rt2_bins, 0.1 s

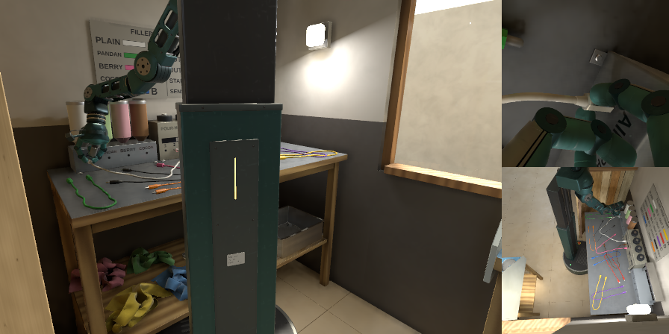R 373 406 49, 32 30 -90, 89 22 39, 22, tips 0 29 107, 12 7 150, -13 7 150. Base. Camera -789 169 298, 92 -31 -25, -32 -95 1

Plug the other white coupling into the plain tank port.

0 130 129 128 119 124 128 243 128 128 128 128 128 128 128 128 128 128 128 128
